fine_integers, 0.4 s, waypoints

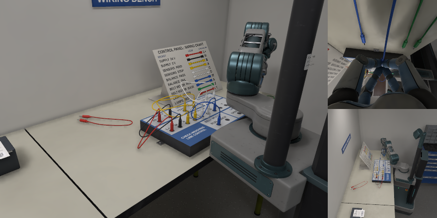R 434 -277 911, -22 67 -70, -87 20 46, 6, tips 0 -15 155, 13 0 155, 0 10 153, -9 0 153. Base. Camera -371 663 1317, 79 -46 -41, -50 -86 0
43377,-27749,91099,-15161,22623,10909,573,0,-1485,15460,1296,0,15456,0,988,15320,-926,0,15299,0,0,0

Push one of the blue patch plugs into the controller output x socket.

35932,-28582,94323,-18998,18121,10103,0,0,80,14520,-1202,0,13757,0,-1225,13734,1181,0,13796,-6,0,0
